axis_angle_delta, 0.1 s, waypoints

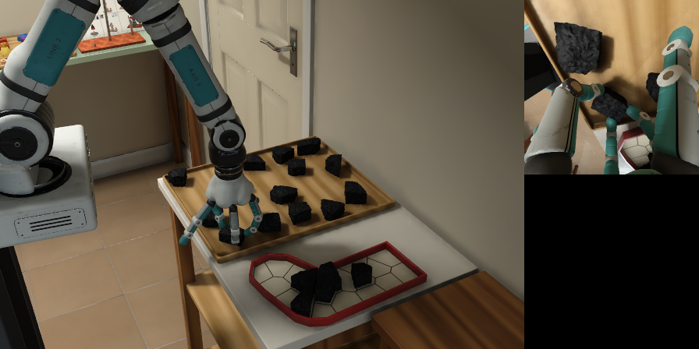R 445 -17 34, 0 1 -100, 48 -88 0, 49, tips 0 -32 147, 107 -35 134, 19 27 147, -19 27 146, -111 -36 131. Base. Camera 217 -1089 849, 23 82 -52, 96 -29 -3

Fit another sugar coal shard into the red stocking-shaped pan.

position: -0.1 0.0 0.1; rotation: -0.14 0.51 -0.85 0.3; gripper: 3.4; thumb: 0.0 0.2 -0.1; index: 0.2 -0.1 -0.3; middle: -0.1 -0.2 -0.1; ring: 0.2 -0.2 -0.1; little: 0.3 0.1 0.3
base: 0.0 0.0 0.0
